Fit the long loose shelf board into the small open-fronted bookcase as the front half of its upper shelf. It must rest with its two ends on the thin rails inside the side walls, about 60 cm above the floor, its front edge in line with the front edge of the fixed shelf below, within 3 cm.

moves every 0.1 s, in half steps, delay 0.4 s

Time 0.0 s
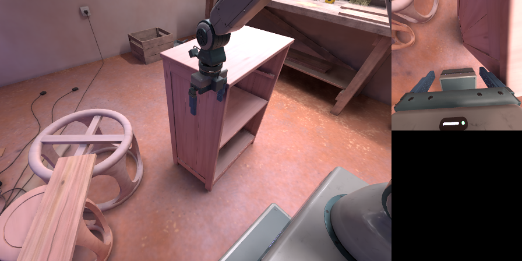C546 R513602377500600500577500564110e554486324

hold
Re490500493
Re475500482
Re466502473
Re463504470
Re462506472
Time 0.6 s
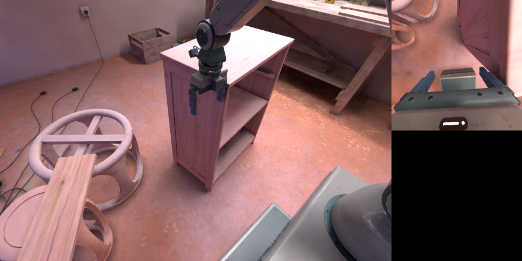C546 R513602377500600500577500564110e553486324

Re462508472
Re461510471
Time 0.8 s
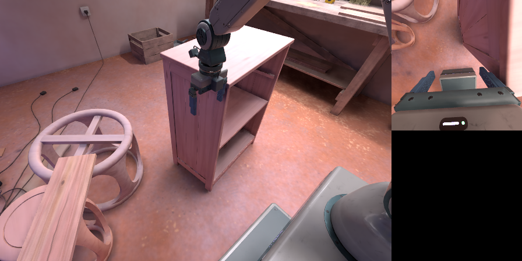C546 R513602377500600500577500564110e549486321

R501502498e459512470
Re459514470
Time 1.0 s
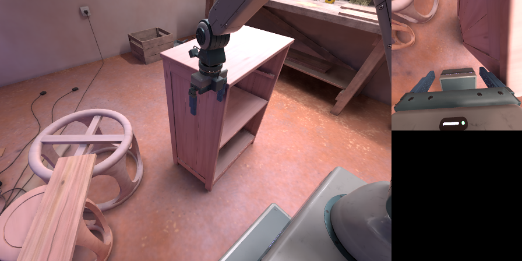C546 R513602377500600500577500564110e545487318

R498500499500500500460e460516473
R492500494499500502460e475510482
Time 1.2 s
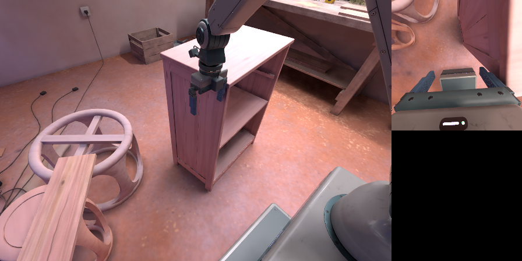C546 R513602377500600500577500564110e541488315

R481504485497502505460e493504492
R465512471495504511480e501500498
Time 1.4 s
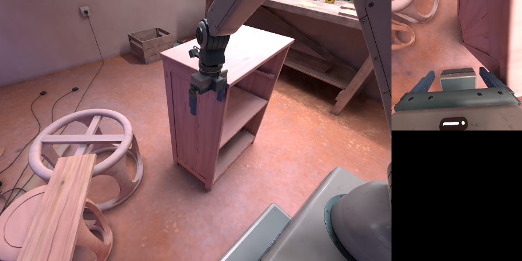C546 R513603377500600500577500564110e537489311

R448520461492504518500e504500502
R431532449488506525500e503502512
